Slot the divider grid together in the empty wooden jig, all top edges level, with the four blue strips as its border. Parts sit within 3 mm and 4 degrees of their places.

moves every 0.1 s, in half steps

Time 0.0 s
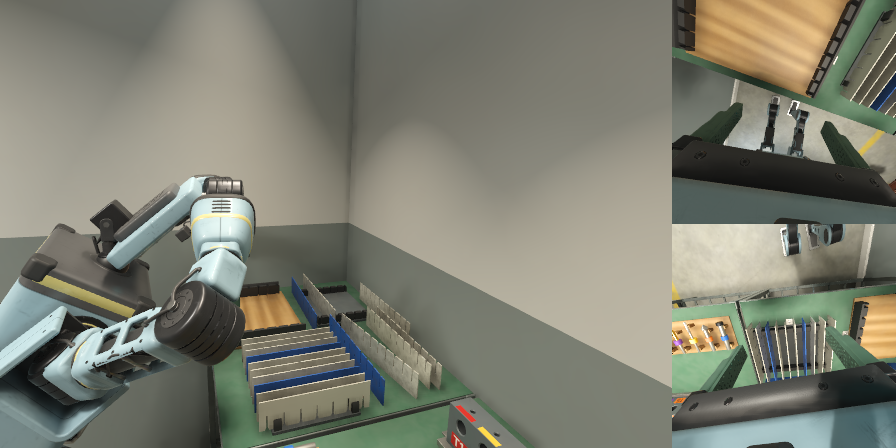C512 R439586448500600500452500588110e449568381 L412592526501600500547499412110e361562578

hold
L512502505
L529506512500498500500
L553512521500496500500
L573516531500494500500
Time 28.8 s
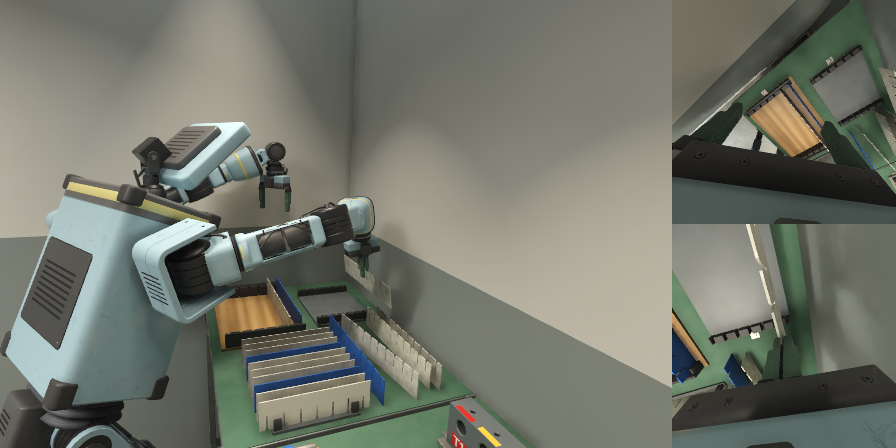C512 R519612565512599505593487535002e495553487 L438566615500600500586500449110e375543585

R395500500496500505500
R394502501498500506500
R391500501498500506500e495480503
R392500500496500505500e489482509
R392500500496500505500e488484514
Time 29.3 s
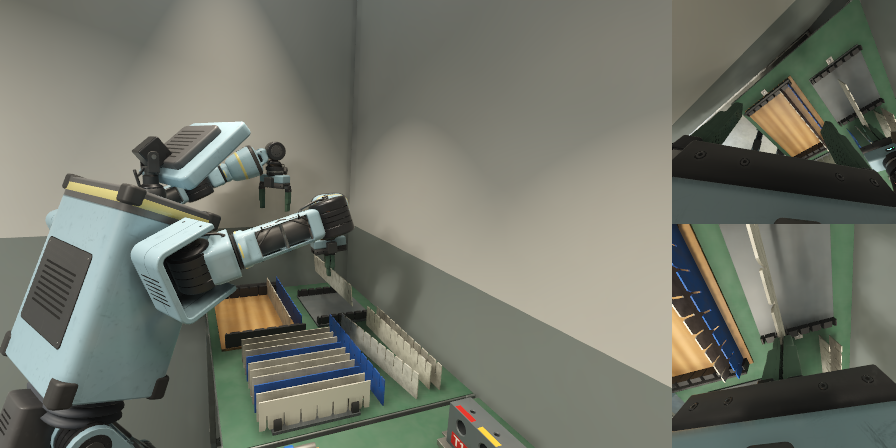C512 R490612564509600501593491536002e494548486 L438566616500600500586500449110e375542585

R393502498495500506500e486486520
R395498500496500505500
R394498501496500505500
R394500501498500506500
R394502501498500506500
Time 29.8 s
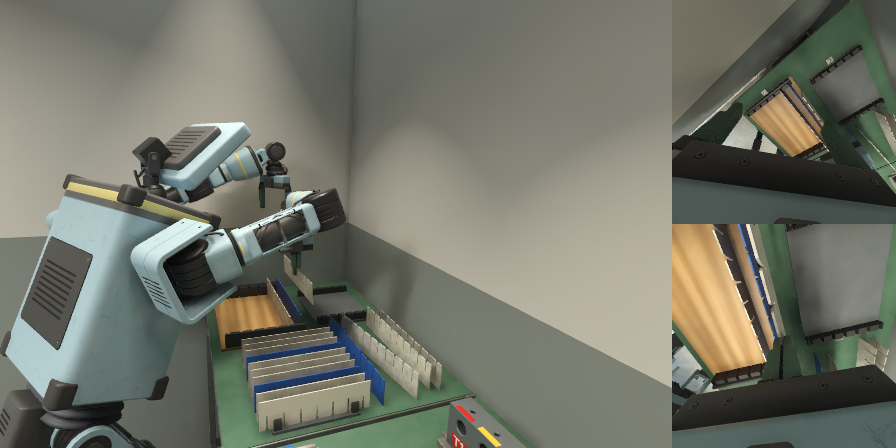C512 R461612563505600498593496536002e489545493 L438565616500600500586500449110e375543585

R395504500496500505500
R398510499496498505500e469494542
R416530499496500505500e472500539
R442550500497500503500
R469552500
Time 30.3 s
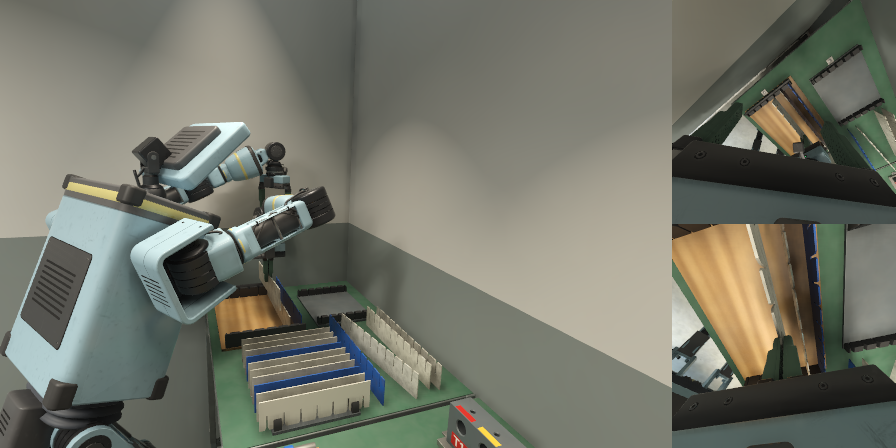C512 R439620563502600495593500536002e482545504 L438566616500600500586500449110e375543585

R489540501
R498524499
hold
R500500500
hold
hold
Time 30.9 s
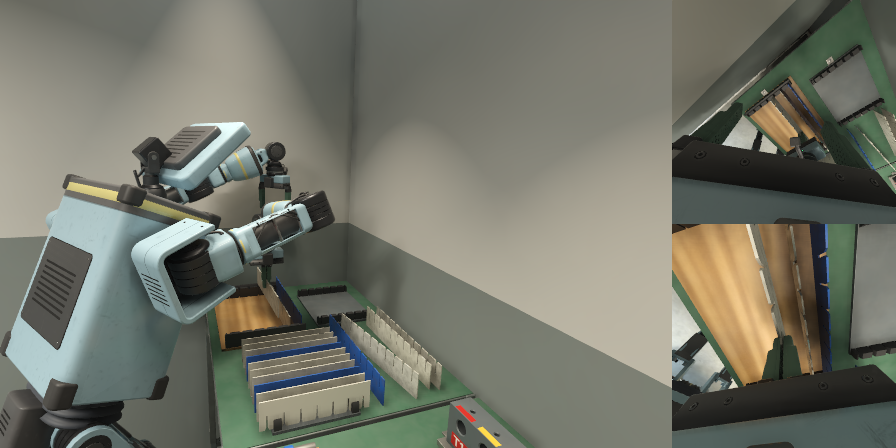C512 R438624563502600495593500536002e482548505 L438565616500600500586500449110e375543585

R500510500
R500520500
R500524503
R499524507
R498522506502500501500
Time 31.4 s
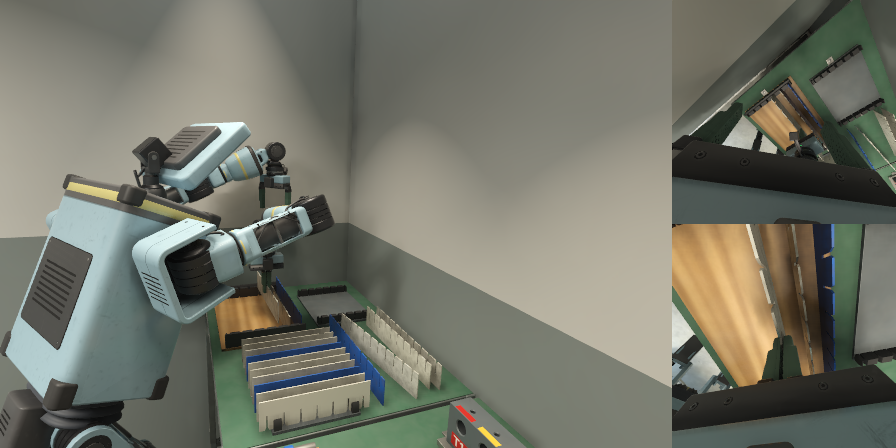C512 R438630563502600495593500536002e482551507 L438565615500600500586500449110e375543585

R497518503506500502500
R500520503507500504500
R500524503506500502500
R500528500504500501500
R500530500504500501500
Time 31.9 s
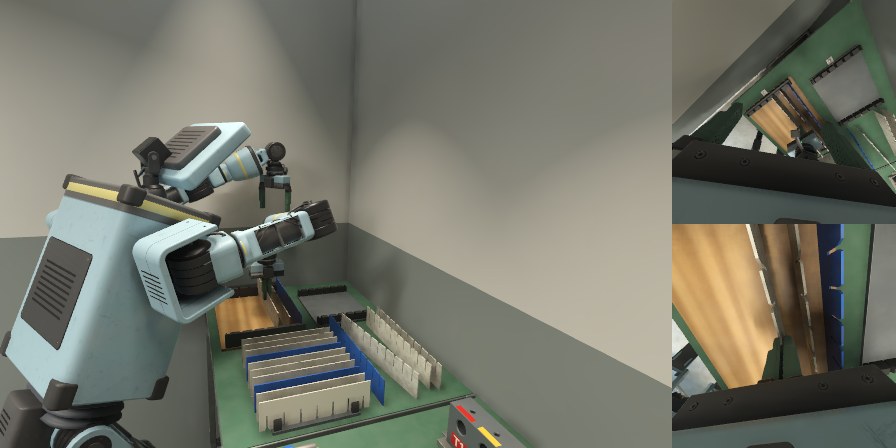C512 R438636563500600500593500536002e483554505 L438565615500600500586500449110e375543585

R500524500
R500514500502500501500
R500506500
hold
hold
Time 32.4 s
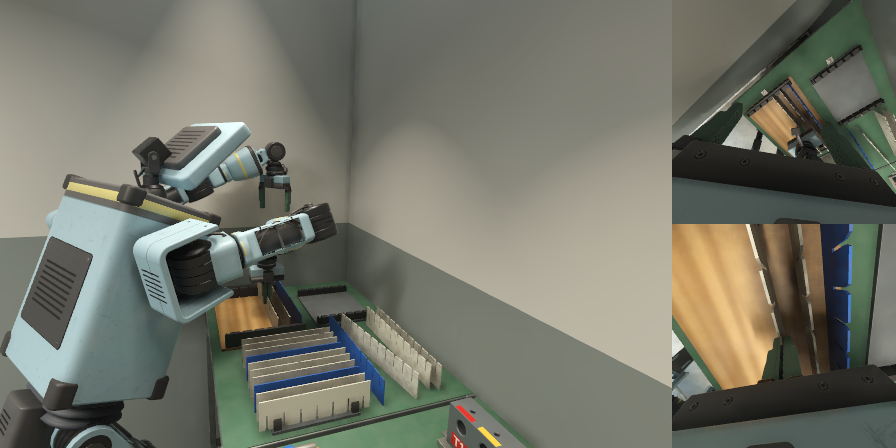C512 R438639563499600500593501536002e484556505 L438565616500600500586500449110e375543585

R500502500500500500515
hold
hold
hold
R500494500
R500474500
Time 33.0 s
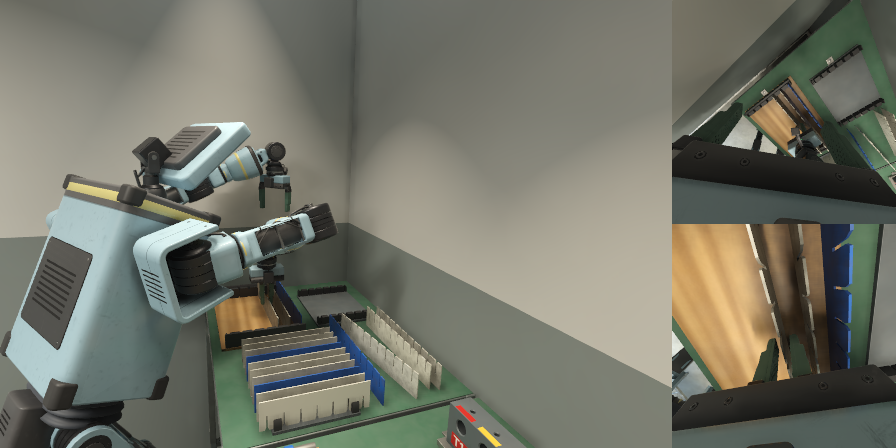C512 R438638563499600500593501536017e484556505 L438565616500600500586500449110e375543585

R503450500
R509428492e507458477
R520420483e513452464
R545438462500498500500e527468444
R568462448500496500500e541482425
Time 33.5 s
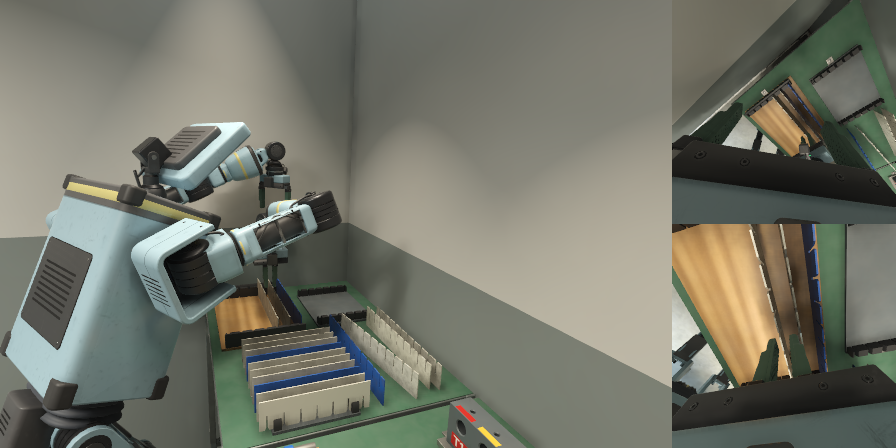C512 R444621559500600501593500537017e488546497 L438565616501600500586500449110e375542585

R583492434499496502500e547498411
R587496432500496500500
R587502429500496500500
R587498432500496500500
R587502429498496499500
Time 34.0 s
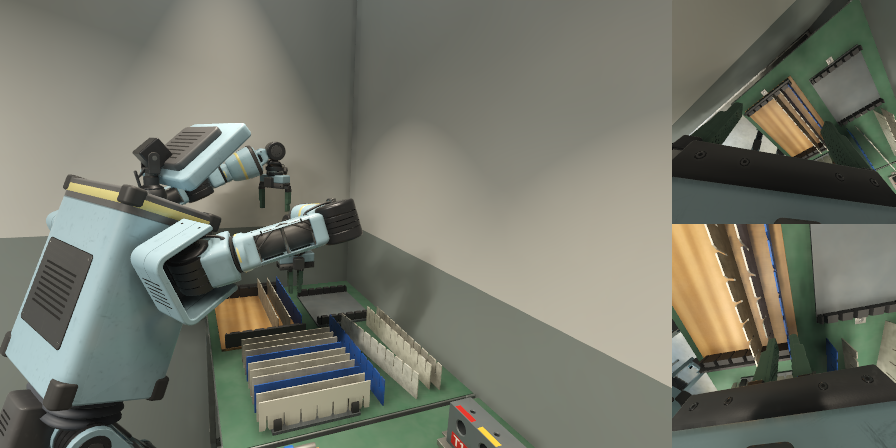C512 R467620541499600501591501540017e499549471 L438565615500600500586500449110e375543585

R587500429498496499500e517512407
R587500432500496500500e511514407
R587500432500496500500e506518410
R585502431498496499500
R585502431498496499500
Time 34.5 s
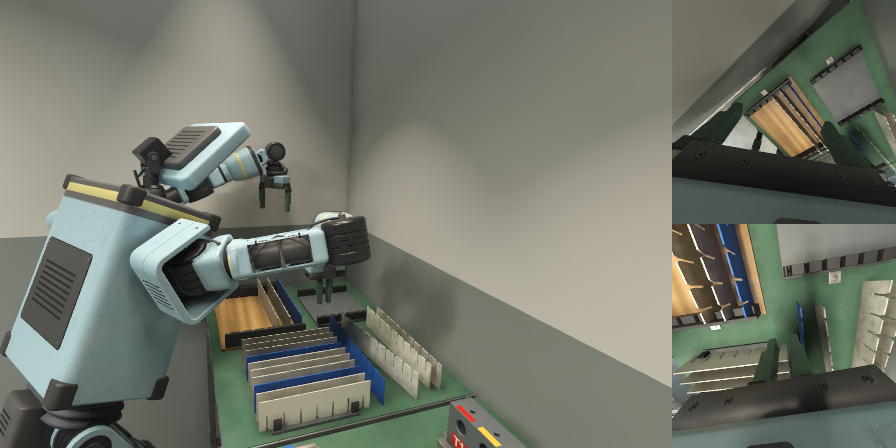C512 R491620523499600501590500544017e503554446 L438566616500600500586500449110e375543585

R587498432
R588500431500496500500
R588500431
R585504431498496499500e486516449
R577518437498496499500
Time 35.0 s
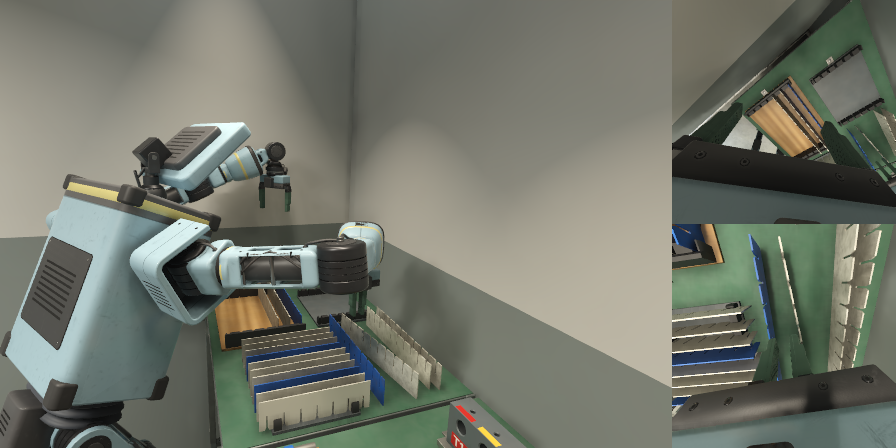C512 R515620505499600501588500547017e500561428 L438565615500600500586500449110e375543585

R567530449
R541540467498498499500
R517538486
R505524497
R503508500500500500500
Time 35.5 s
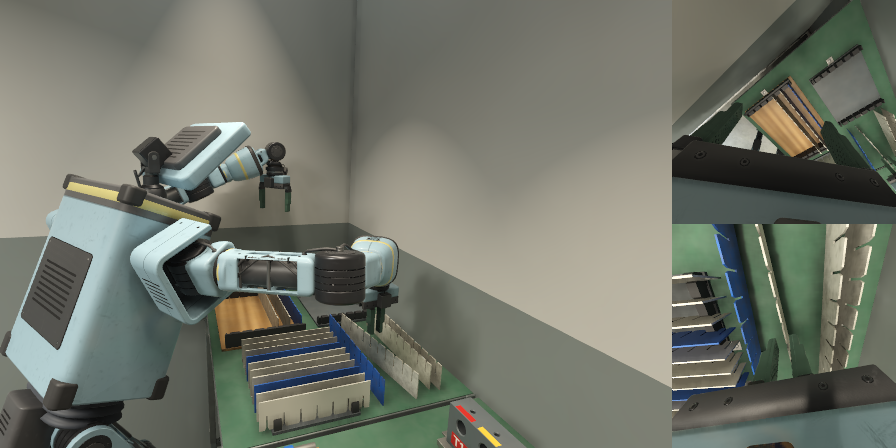C512 R526629497500600501587500549017e499564424 L438566616500600500586500449110e375543585

R500502500
hold
hold
hold
R499516502
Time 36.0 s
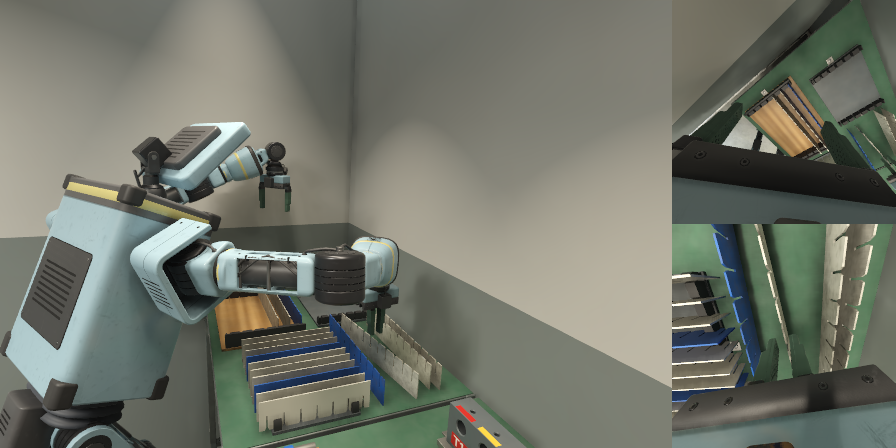C512 R526629497500600501587500549017e499564424 L438565616500600500586500449110e375543585

R499534502
R500546500
R500544500
R500536500
R500524500
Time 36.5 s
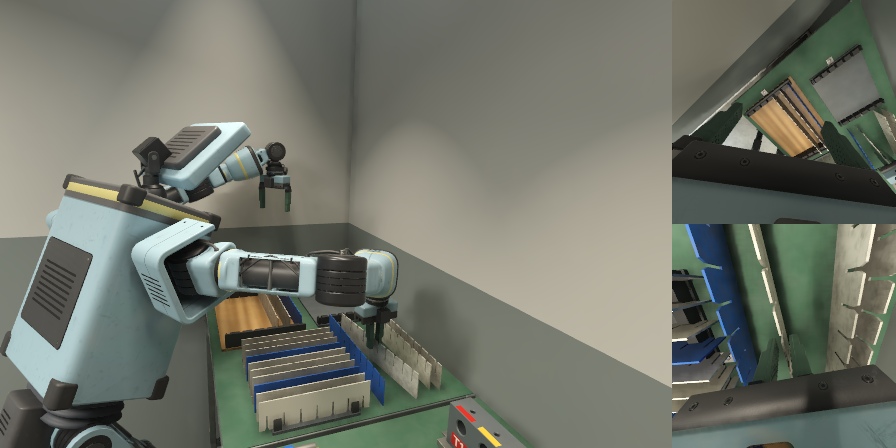C512 R525640497499600501587500548017e500566426 L438565616500600500586500449110e375543585

hold
R500504500
hold
R500500500
R500498500500500500483
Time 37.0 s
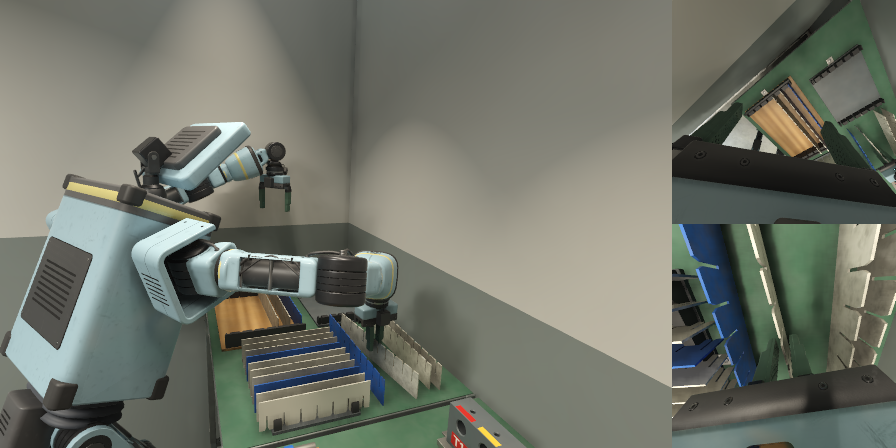C512 R525641497499600501587500548016e500567426 L438565616500600500586500449110e375543585

hold
hold
hold
R500498500
R500484500
R500462500
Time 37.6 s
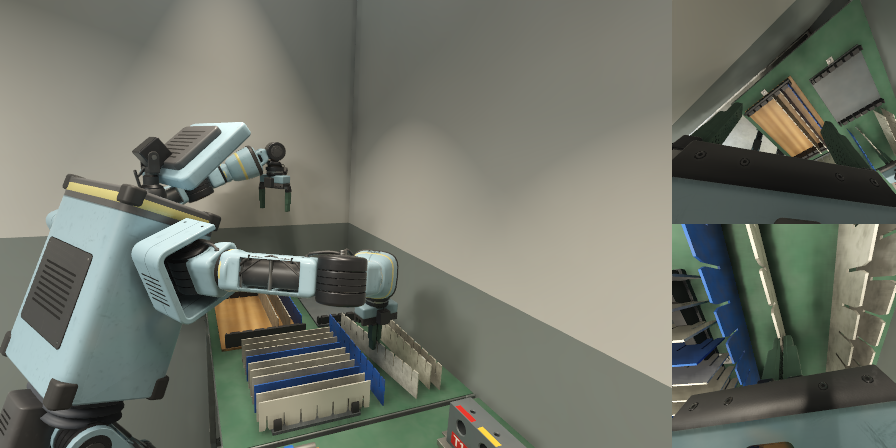C512 R525639497499600501587500548002e500566426 L438566616500600500586500449110e375543585

R500438500e499482492
R499418502
R492406506
R480410514
R456434530500502500500
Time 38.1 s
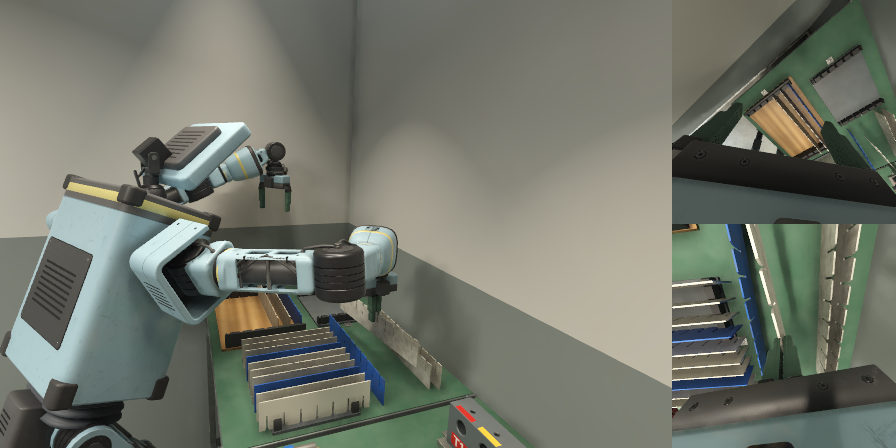C512 R523618499500600501587500549002e499562424 L438565615500600500586500449110e375543585

R434460546498504499500
R419482557497504500500e509470542
R413494562e510468550
R410500562500504500500e509470557
R411502561498504499500
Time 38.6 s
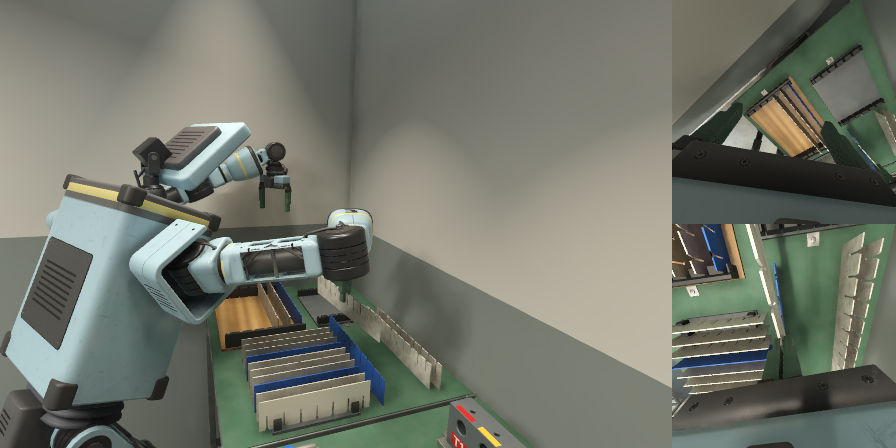C512 R502613513501600499589500545002e501555436 L438566616500600500586500449110e375543585

R411500561499504502500
R411500561499504502500
R410500562e498472582
R410500562500502500500e491466587
R411498561498504499500
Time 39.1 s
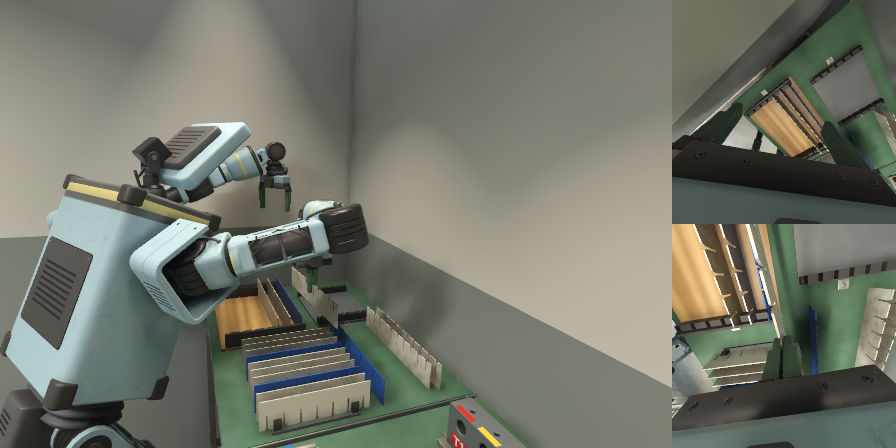C512 R477613529501600498590500543002e501547457 L438566616500600500586500449110e375543585

R411498561498504499500
R411500561500504500500
R411500561499504502500
R413500562499504502500e461482595
R411500564500504500500e455484593
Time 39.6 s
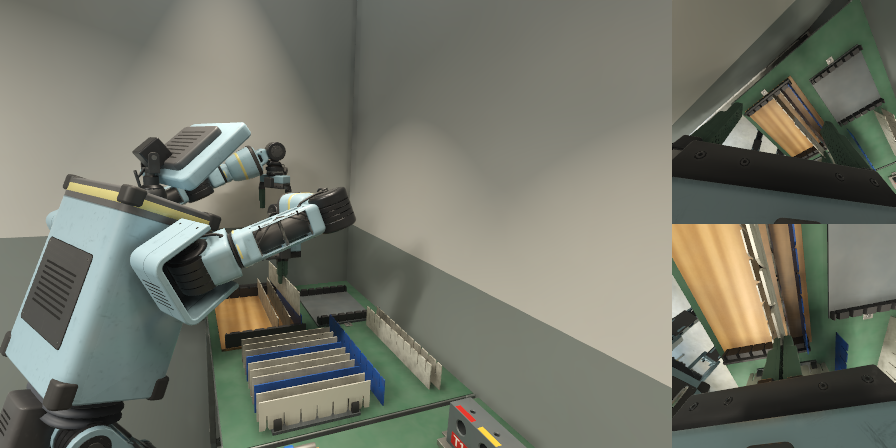C512 R452613545501600496592501539002e493542483 L438565615500600500586500449110e375543585

R411502561e449490590
R412508559498502499500e446498588
R429528549498504499500e452508575
R449548535
R473552519
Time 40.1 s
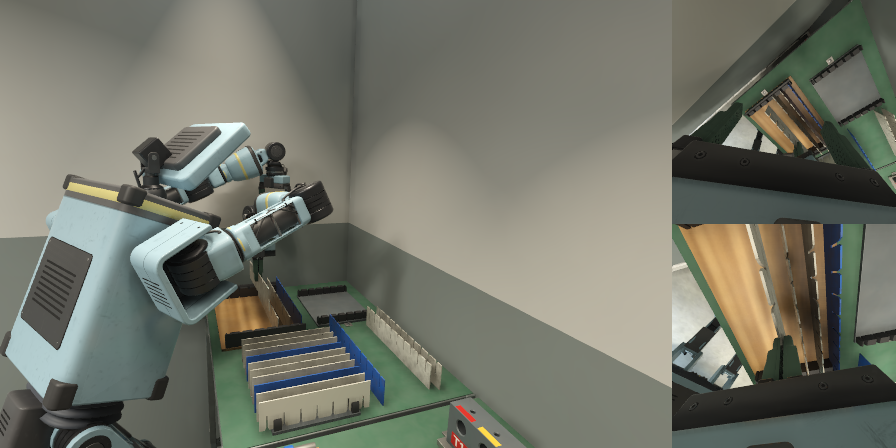C512 R431619558502600494593500536002e480543505 L438566616500600500586500449110e375543585

R491542508
R499524502
R500510500
hold
hold
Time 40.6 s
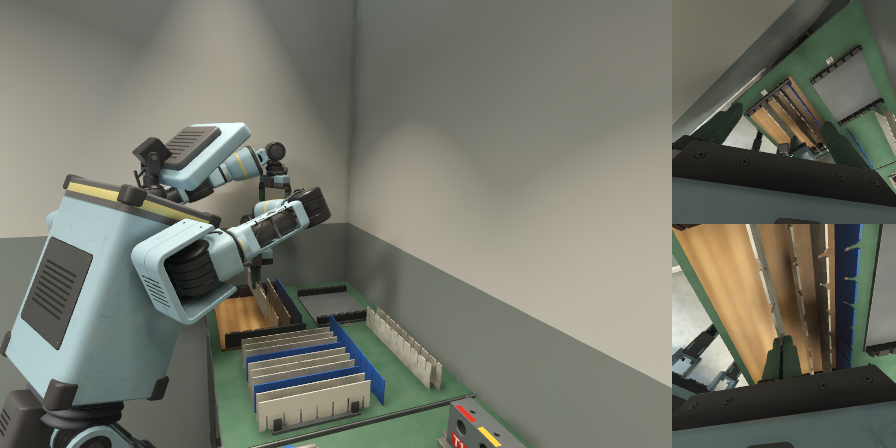C512 R430625559502600495593500536002e479546507 L438565616500600500586500449110e375543585

hold
R501510498
R500520500
R499526504
R499524507
R499520504503500500500
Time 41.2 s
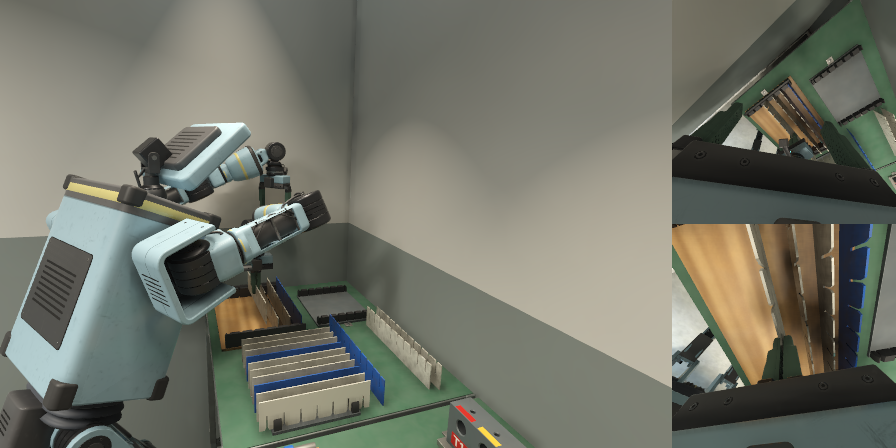C512 R430629560502600495593500536002e479549509 L438566616500600500586500449110e375543585

R497518503504500501500
R499520502506500502500
R499524502506500502500
R500528500506500502500
R500528500
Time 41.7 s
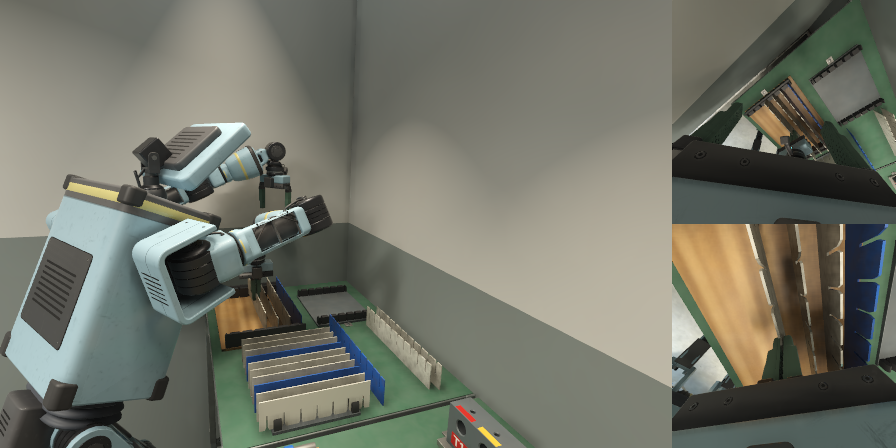C512 R430635559500600499593500536002e480552508 L438565615500600500586500449110e375543585

R500524500502500501500
R500516500502500501500e497502503
hold
hold
hold
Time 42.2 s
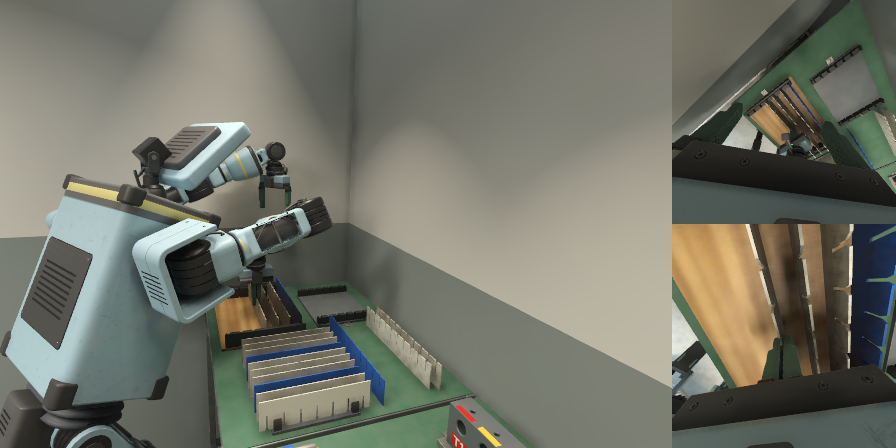C512 R430639559500600500593500536002e480553509 L438565616500600500586500449110e375543585

R500500500500500500515
hold
hold
hold
R500488500
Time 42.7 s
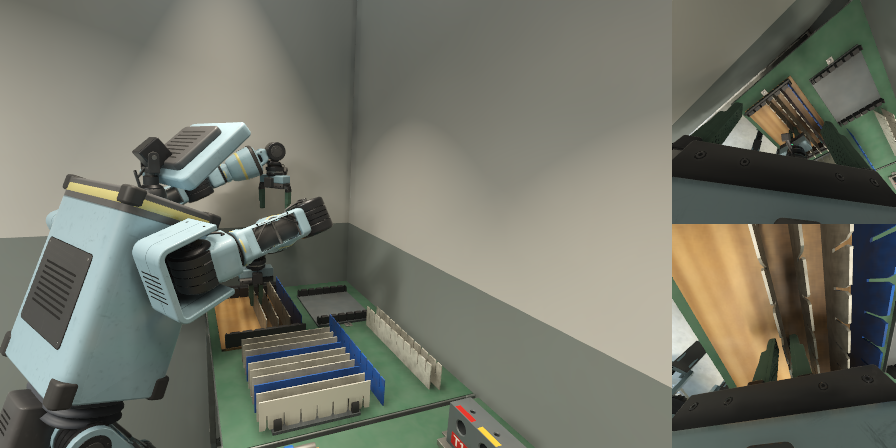C512 R430639559500600500593500536017e480553509 L438565616500600500586500449110e375543585

R500464500
R507438498
R516418493
R537424482
R564450468
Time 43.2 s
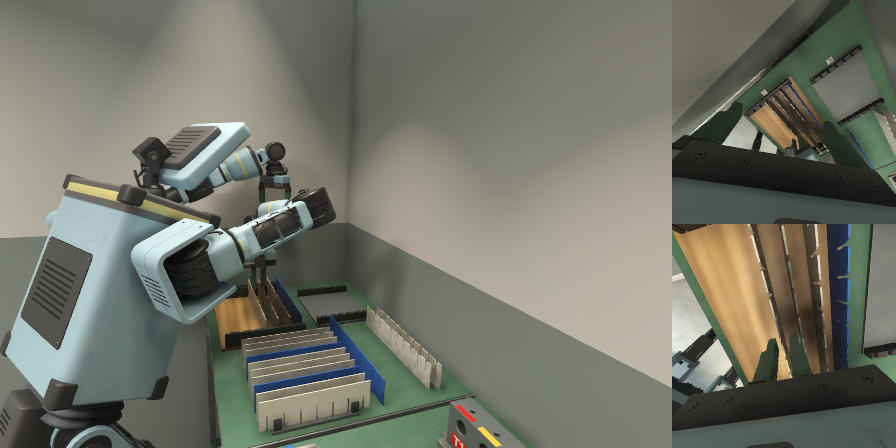C512 R434623558500600500593500536017e483545502 L438565616500600500586500449110e375543585

R586478458
R600494454e549500415
R601500452e544502411
R600500451500500500500
R600502451
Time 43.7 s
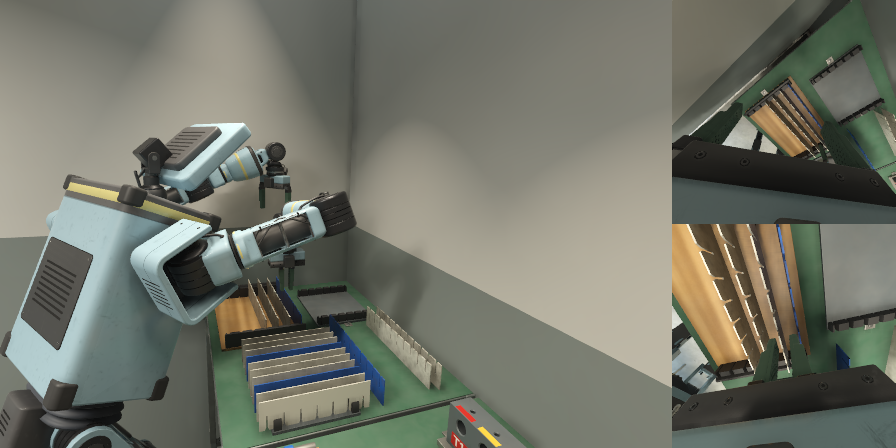C512 R460620546499600501593501536017e496546479 L438566616500600500586500449110e375543585

R601500452
R601500452e521514420
R600500451e514510425
R600500454
R601502452
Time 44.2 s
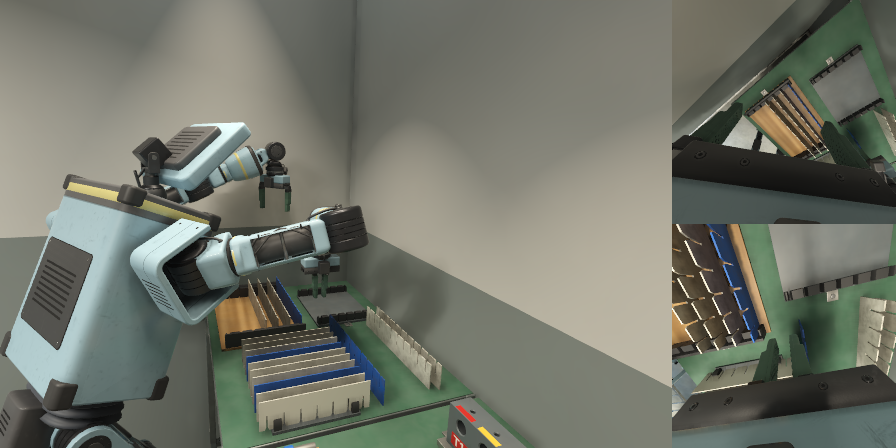C512 R488620534499600501593500536017e502550458 L438565616500600500586500449110e375543585

R601502452
R600502451
R598500453e500510457
R600500454
R601500452
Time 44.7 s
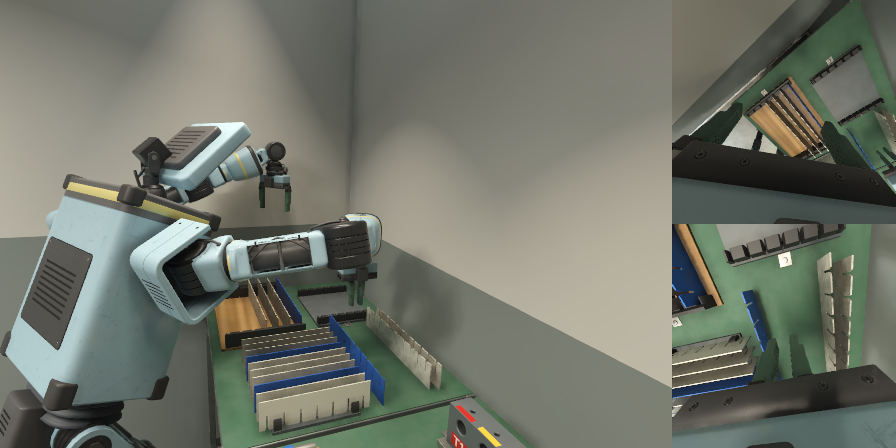C512 R515620522499600501593500536017e503555445 L438565615500600500586500449110e375543585

R600502451
R594508454
R585522459
R564534468
R534538485e503506508
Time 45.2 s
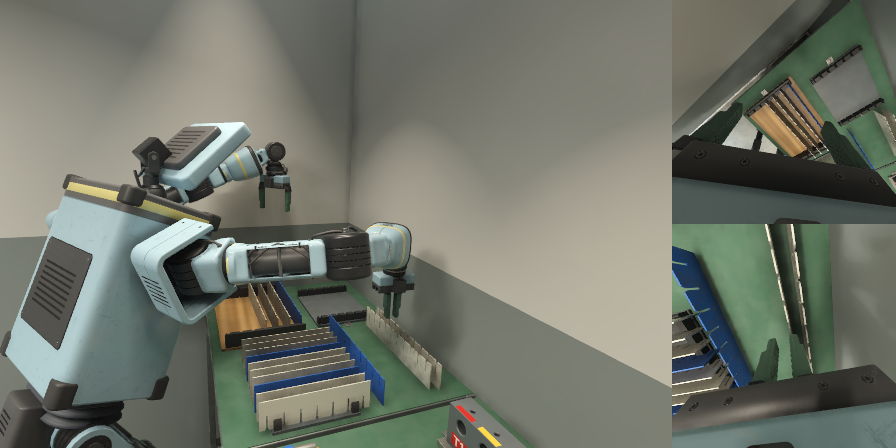C512 R539624511499600501593500536017e503560442 L438565616500600500586500449110e375543585

R512532495
R503516500
hold
hold
R502516501
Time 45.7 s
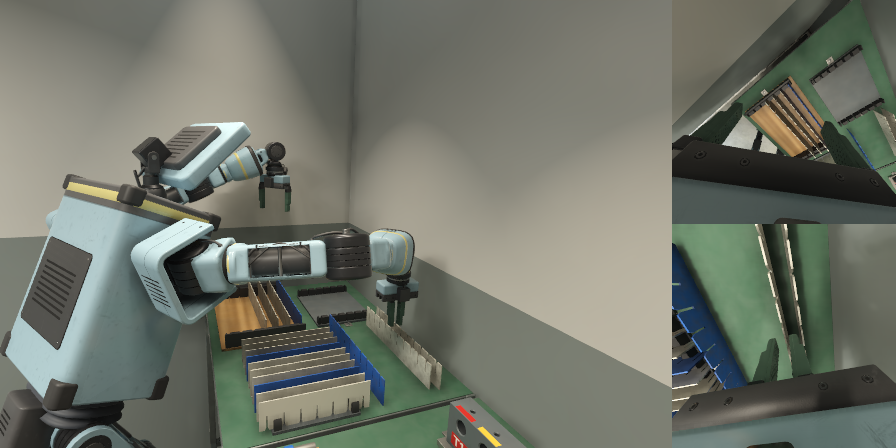C512 R541629510500600501593500536017e503560443 L438565616500600500586500449110e375543585

R502532501
R500542500
R500540500
R500532500
R500522500
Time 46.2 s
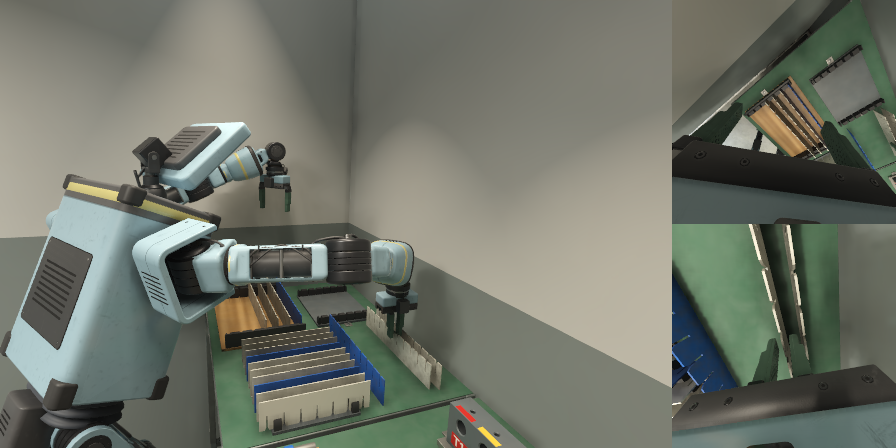C512 R541638510500600501593500536017e504563444 L438565616500600500586500449110e375543585

R500510500
hold
hold
R500500500500500500483
hold
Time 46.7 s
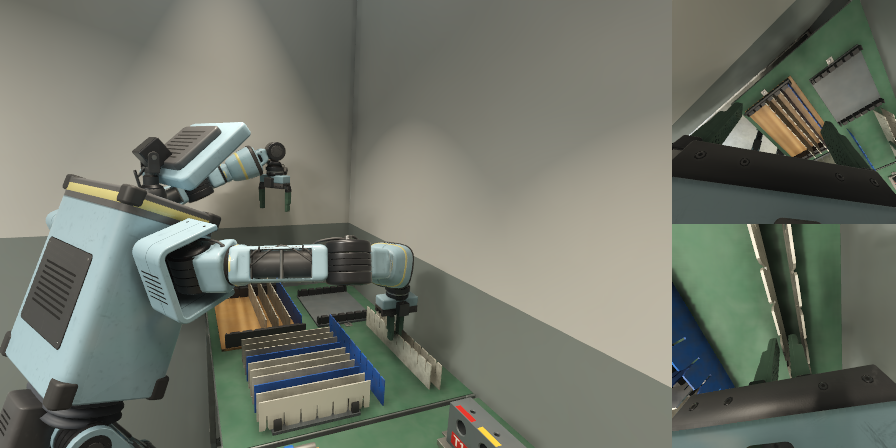C512 R541639510500600501593500536007e504564444 L438565616500600500586500449110e375543585

hold
hold
R500490500
R500474500
R500450500
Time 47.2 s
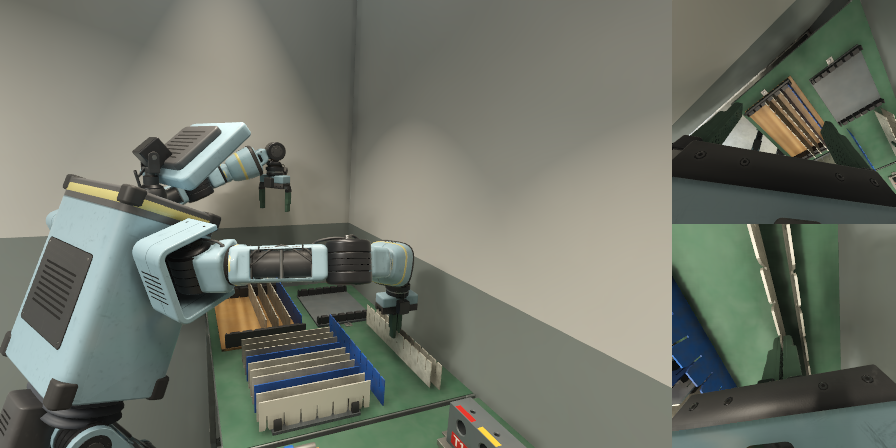C512 R541637510500600501593500536001e504563444 L438566616500600500586500449110e375543585

R499424502
R495410503
R484404507e493466496
R463420516e494466498
R435448526e496474499
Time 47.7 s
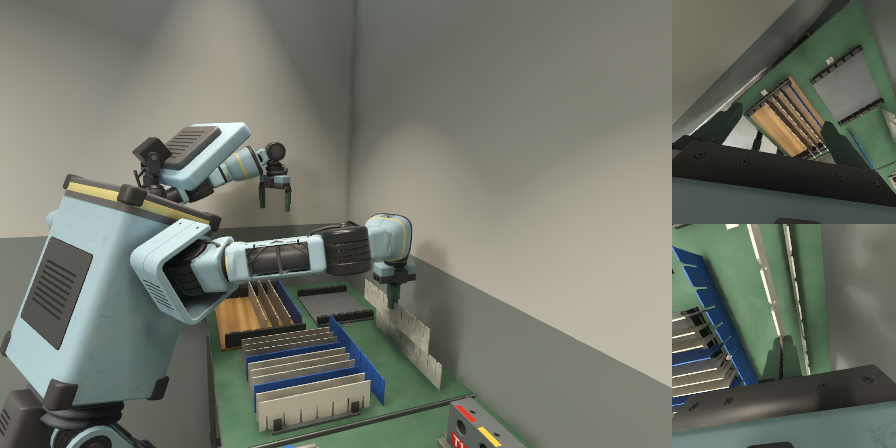C512 R537614512500600501593500536001e503555442 L438566616500600500586500449110e375543585

R415476535497500500500
R402490540
R398498542
R400500543
R398500542497500500500e498480536
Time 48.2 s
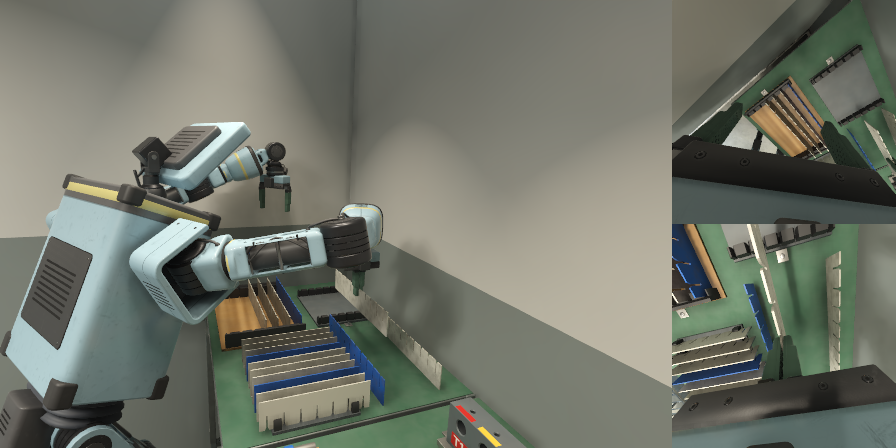C512 R511611522500600500593500536001e502552445 L438566616500600500586500449110e375543585

R398500542e496472544
R398500542
R397498543500500500500
R398500542
R400500543e487476568
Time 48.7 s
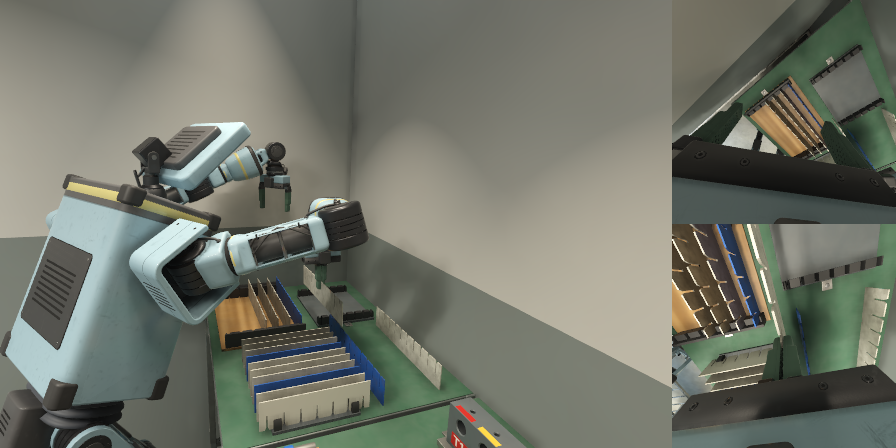C512 R483611532501600498593500536001e501546458 L438565615500600500586500449110e375543585

R398500542499500502500e483474572
R398500542e478476578
R398498542498500499500
R398500542
R400500543
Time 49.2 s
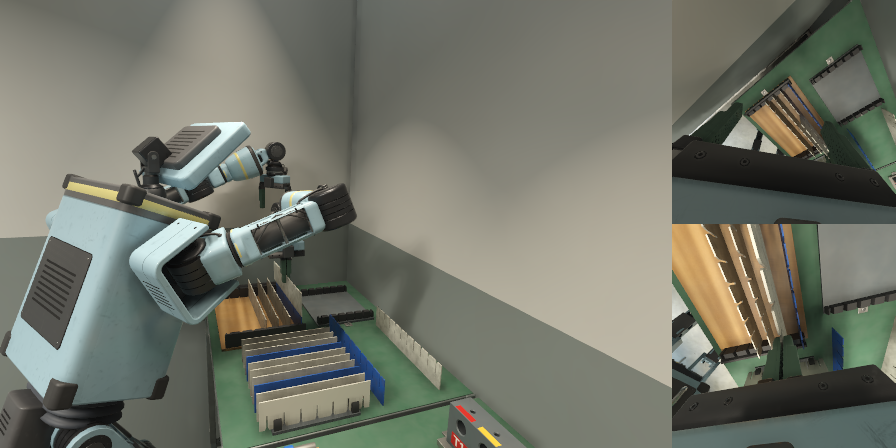C512 R455611543502600496593500536001e494540480 L438566616500600500586500449110e375543585

R400500543e455486583
R400500540499500502500e447484584
R400502540e441486581
R409516538e443498575
R427540530500500500500e454516566
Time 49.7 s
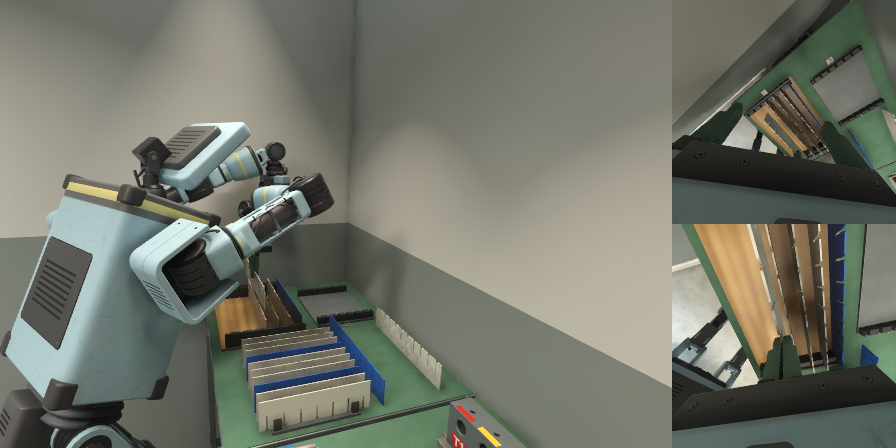C512 R428613553502600495593500536001e479537502 L438566616500600500586500449110e375543585

R453550521500498500500
R479548509
R496534502
R500518500
R500506500500500500500
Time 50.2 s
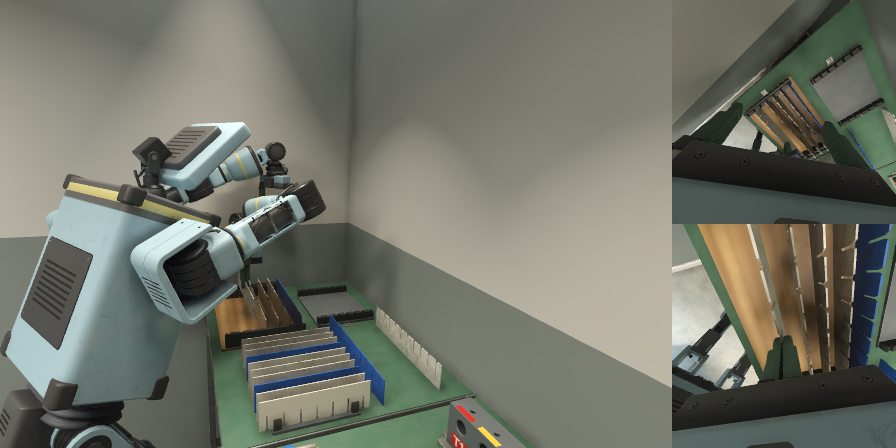C512 R422623556502600495593500537001e475542509 L438565615500600500586500449110e375543585

hold
hold
R500510500
R500522500
R497526503
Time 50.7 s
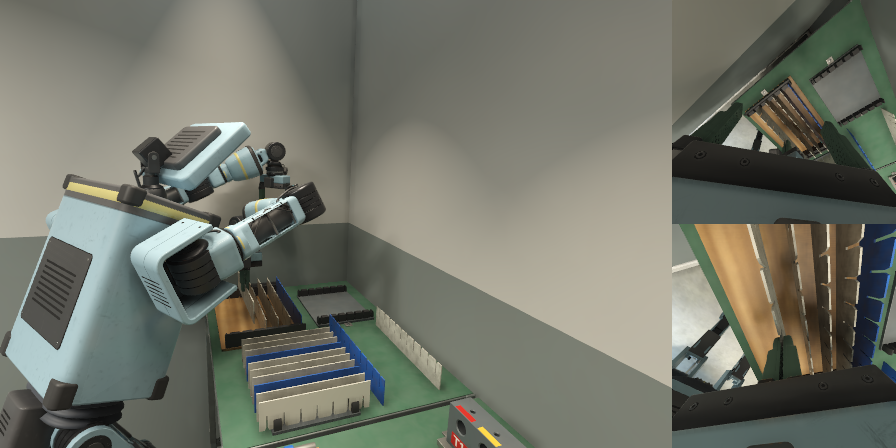C512 R421626556502600495593501537001e475543510 L438565616500600500586500449110e375543585

R498524506
R499520507502500501500
R499518504503500503500
R497520503506500502500
R499524502506500502500
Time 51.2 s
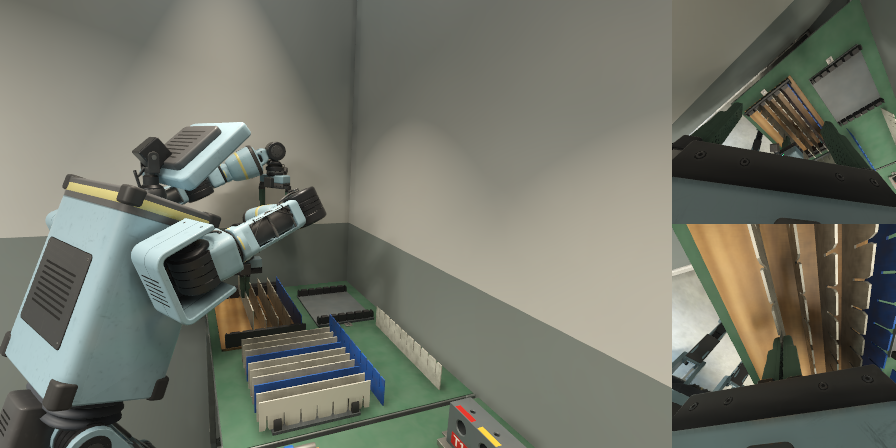C512 R421632556501600497593500536001e475546511 L438565615500600500586500449110e375543585

R502528501506500502500
R500530500506500502500
R500522500
R499514502
R499508502
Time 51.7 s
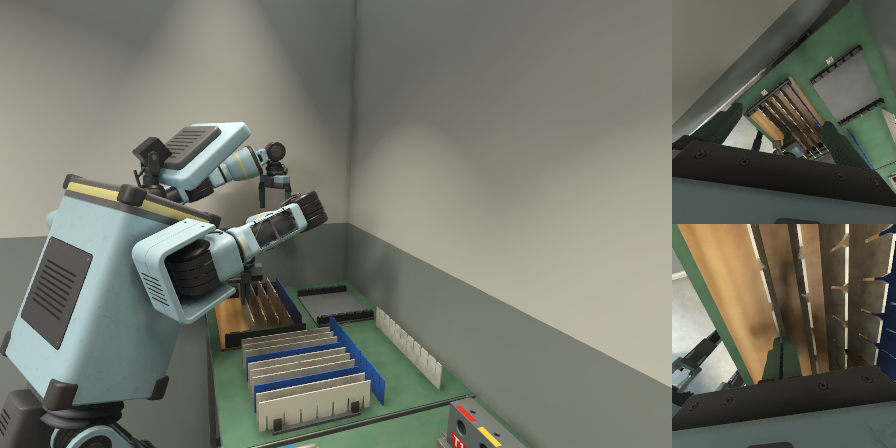C512 R422638556500600500593500536001e477550511 L438565616500600500586500449110e375543585

hold
hold
R499500502502500501516
hold
hold
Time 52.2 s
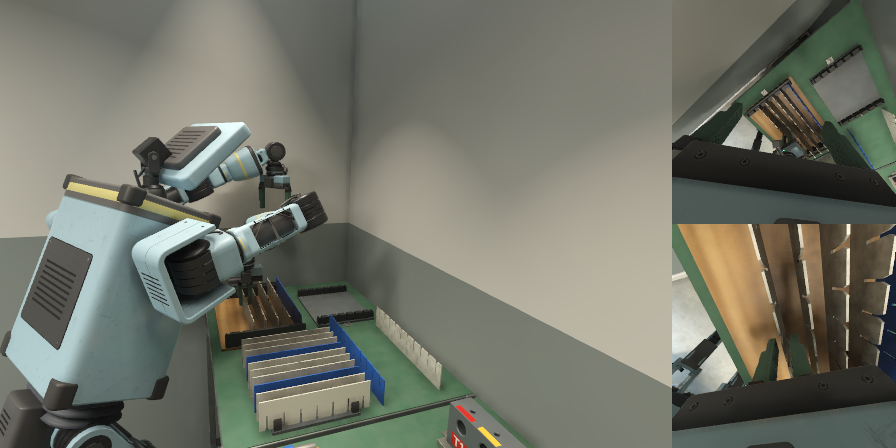C512 R421638556499600500593501536017e477550511 L438565616500600500586500449110e375543585

hold
R501496498
R500476500
R503450500e500468487
R515430495e509458471
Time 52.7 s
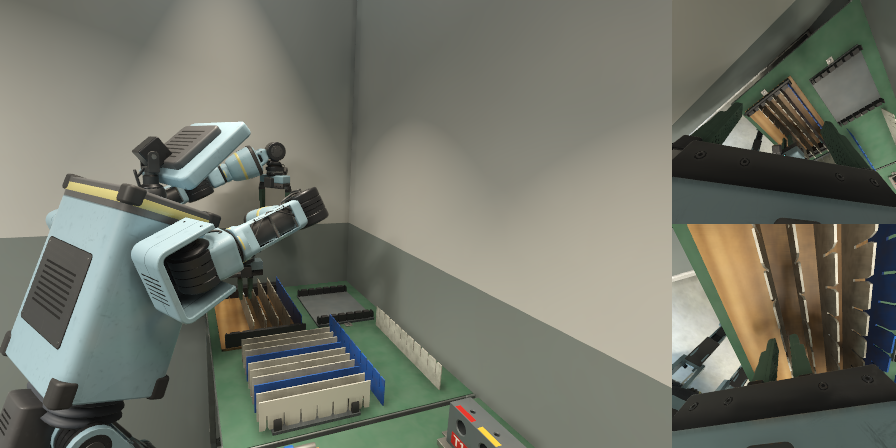C512 R422630556499600501593500536017e477547510 L438565616500600500586500449110e375543585

R532422488e522460456
R558446476e538474440
R584468467
R599488461
R603498459
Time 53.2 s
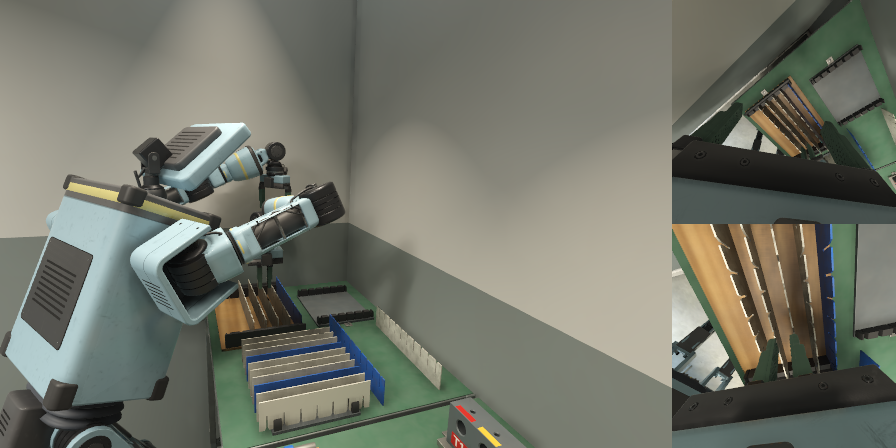C512 R442620549499600501593501536017e488541493 L438565615500600500586500449110e375543585

R603502459
R603502459e539510415
R603500459498502499500e531508418
R603500459e526514420
R603502459e523520425
